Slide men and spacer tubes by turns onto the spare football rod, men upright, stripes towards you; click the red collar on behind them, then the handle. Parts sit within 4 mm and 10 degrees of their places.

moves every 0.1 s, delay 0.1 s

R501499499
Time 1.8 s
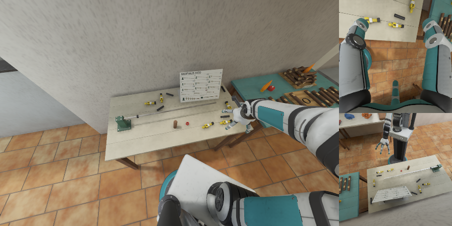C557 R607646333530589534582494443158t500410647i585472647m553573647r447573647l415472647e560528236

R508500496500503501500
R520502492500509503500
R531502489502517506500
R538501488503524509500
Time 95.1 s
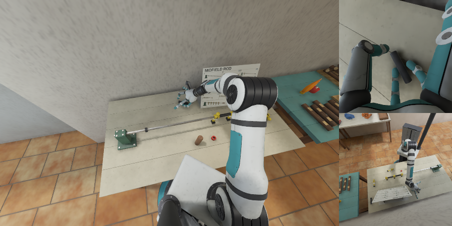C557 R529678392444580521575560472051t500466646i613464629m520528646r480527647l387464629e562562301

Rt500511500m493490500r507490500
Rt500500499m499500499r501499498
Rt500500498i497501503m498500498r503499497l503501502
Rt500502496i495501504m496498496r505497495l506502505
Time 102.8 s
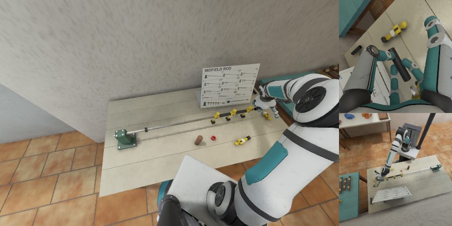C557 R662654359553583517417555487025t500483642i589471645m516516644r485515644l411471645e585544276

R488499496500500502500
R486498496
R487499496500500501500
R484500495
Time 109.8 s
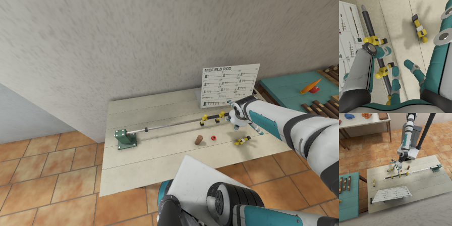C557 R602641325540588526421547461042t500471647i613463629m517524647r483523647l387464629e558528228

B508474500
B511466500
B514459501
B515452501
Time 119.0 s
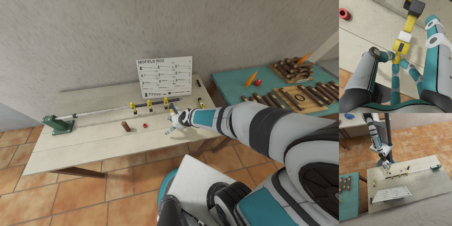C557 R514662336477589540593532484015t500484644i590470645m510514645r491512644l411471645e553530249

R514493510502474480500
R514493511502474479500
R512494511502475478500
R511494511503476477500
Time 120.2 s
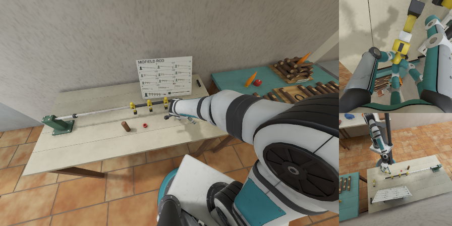C557 R529655351527583549544444570015t500484644i590470645m510514645r492512644l411471645e546532256

R508496511506479474500
R509496511507479474500t500521486r513482485
R509497511507479475500
R508497512508479475500
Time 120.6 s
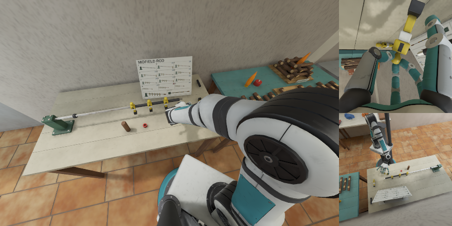C557 R532654356538565566496430571015t500484644i590470645m510514645r492512644l411471645e542534260

R509496513509478476500
R508496514509477477500
R508496514509477478500
R508497516510477480500
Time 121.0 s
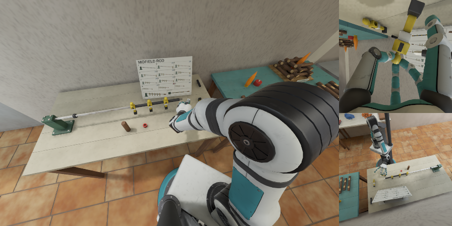C557 R536652362535546582456431557015t500484644i590470645m510514645r492512644l411471645e541536265

R507496518511477483500
R506495524511480488500
R503494527510485493500
R495494523507491497500t500519488m489483487r512485487
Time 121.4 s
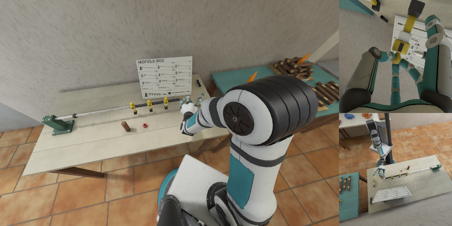C557 R538650372513524596422443525015t500484644i590470645m510513645r492512644l411471645e543540275

R489495515504495499500t501520487m488482486r512484486
R491497506t501519488m489483487r512485487l501500500
Rt501514492i499501500m492487491r509488491l501501500
hold
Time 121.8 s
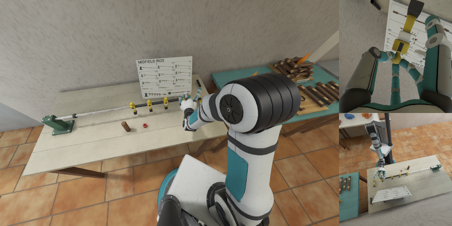C557 R535648379504517598418444513015t500484644i590470645m510513645r492512644l411471645e544543280

hold
R496498498497500501500t501515491m491487491r508489492l499500500
R491498496495500501500
R490498496496500501500t501517490m490487490r509488491
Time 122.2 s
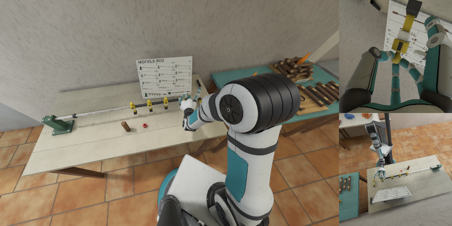C557 R534648379504519598419444514016t500483645i589471645m511513645r492512644l412472645e544543279

R491499496t501517490
R490499497499499500500t501517490
R488499496t501517490
R483499495
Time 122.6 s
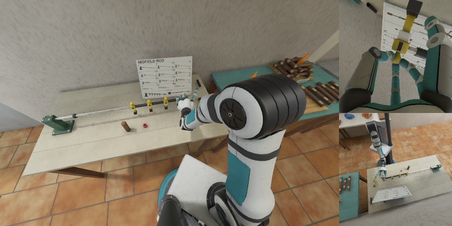C557 R530648378504523597419444516015t500483645i589471645m510513645r492511644l411471645e542542276

R477499494
R477499494t501515491m491488492r508489492
R481499495
R489499497
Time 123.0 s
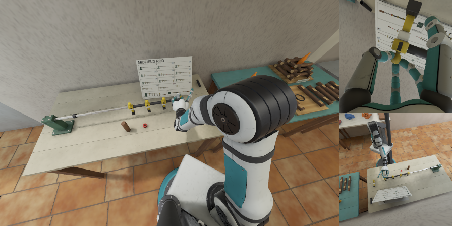C557 R522648376503523597419444516015t500483645i589471645m510513645r492511644l411471645e538542275

hold
hold
hold
R501499499t500508496m495493496r504494496
Rt500499500m500499500r500499500
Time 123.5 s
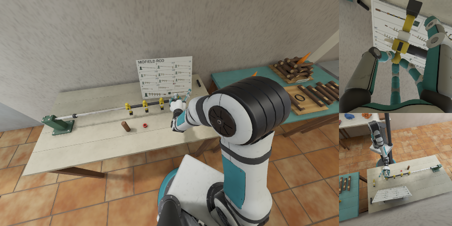C557 R518648375503523597419444516016t500483645i589471645m510513645r492512644l411471645e537542275

Rm500501500r500501500
Rm500501500r500501500
Rt500500499m500501499r500501499
Rt500499499m501501499r499501499
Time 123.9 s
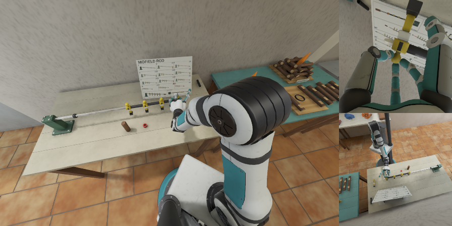C557 R518648375503523597419444516019t500481646i589471645m511514646r491513645l411471645e537542275

Rt500495500i502499499m503504500r497504500l498499499
Rt500491501i512496493m505507501r494508502l488496493
Ri513496492l482494489
Rt500496501i513496492r496506502l482494488
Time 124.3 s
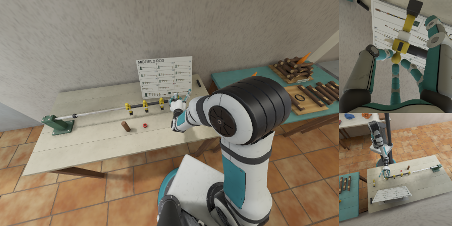C557 R518648375503523597419444516028t500477645i591470644m513518645r488516645l408471644e537542275

Ri511496492r497503501l488496491
Ri508497494l492497493
R501496493499501501500i507497494m500501500
R502490484498501503500i505498496
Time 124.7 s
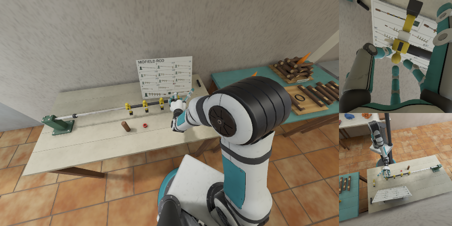C557 R518648375503523597419444516038t500472646i605466635m516522646r484522646l391465633e537542275

R504484479497505508500i504499497
R507481480495511516500i503499498
R508482486493516522500
R510484492493519525500i501500499
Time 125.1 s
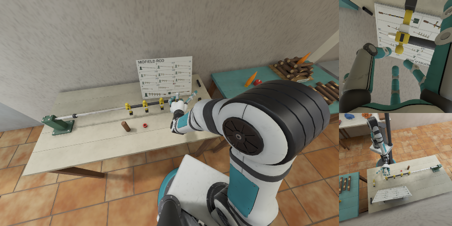C557 R519644369506527596425438522039t500472646i611464630m516522646r484522646l388464630e540536265

R511485497494520527500
R512486500495520527500
R513487502496520527500
R514488504497521527500i502499498
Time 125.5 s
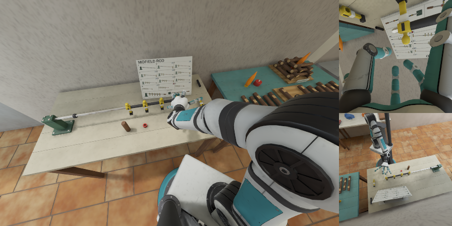C557 R524637366520542588468418547039t500472646i610464632m516522646r484522646l388463630e545532255

R515488507498521526500
R515489509499521526500
R515490511500522526500i504499496
R516491513500522525500
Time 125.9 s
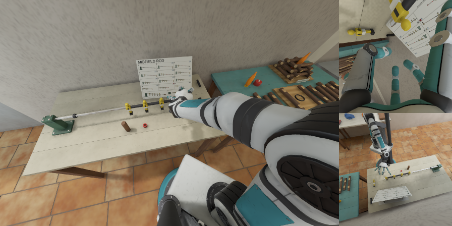C557 R530633369527554579517416552039t500472646i610464632m516522646r484522646l388463630e549531252

R516492514500522524500
R517493515501523524500
R517493517502523524500
R517493519502524524500
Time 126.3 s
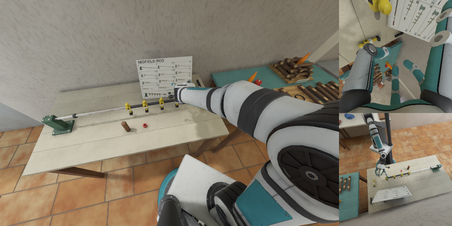C557 R537630375530565570561431538039t500472646i610464631m516522646r484522646l388463630e550531254

R518494520502524524500
R518495522502524523500
R518496523503524523500
R517497524503524523500
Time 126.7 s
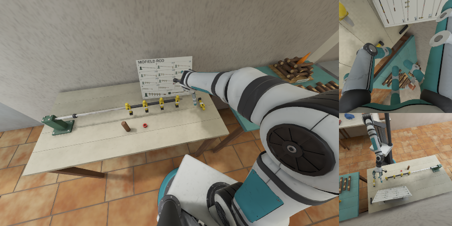C557 R544628384529573562590457508039t500472646i610464631m516522646r484522646l388463630e551533259

R517497524503524523500
R518497525502524523500
R518497526502524523500
R518498527503524523500
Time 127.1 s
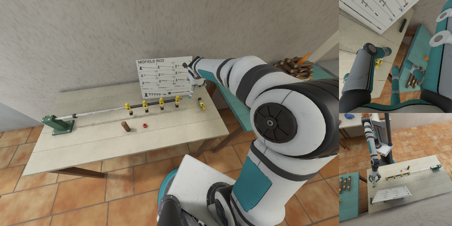C557 R551628395524580555596490473039t500472646i610464631m516522646r484522646l388463630e553536268

R517499527503524523500
R518499527502523524500
R518499528503522524500
R518500528503522525500
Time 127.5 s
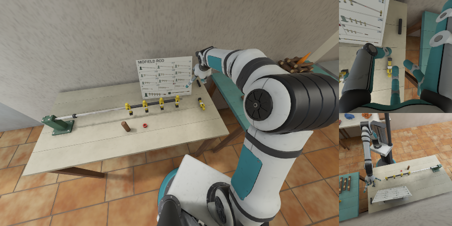C557 R558628405515585551581519444039t500472646i610464631m516522646r484522646l388463630e556541278

R518500527503522525500
R518500528503521526500
R520499530504520524500
R523499533505517521500
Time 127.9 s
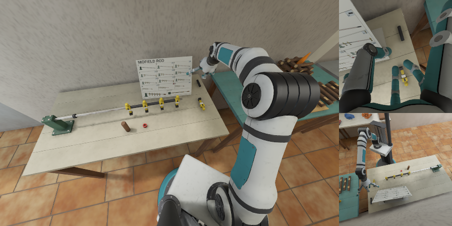C557 R565628418500586551547545424039t500472646i610464631m516522646r484522646l388463630e562548288

R522497531505513515500
R519496524505507508500
R513495514504503502500
hold
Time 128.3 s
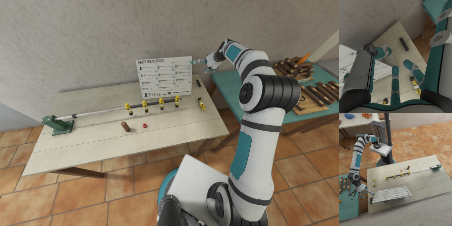C557 R574628432489581558514559420039t500472646i610464631m516522646r484522646l388463630e567557296

hold
hold
R501499499
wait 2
Rt500496502i502499498m502503502r498503502l501500501
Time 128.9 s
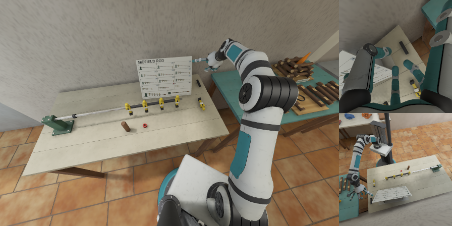C557 R576627434490580559513560421039t500472646i610464631m516522646r484522646l388463630e568558297

Rt500482505i496501503m511515505r490515505l507502506
Rt500460505i486504510m524532505r477533505l517505512
Rt500448500i478507513m531543500r469543500l523508515
Rt500456495i481506510m527538495r472538495l521507512
Rt500474494m517524494
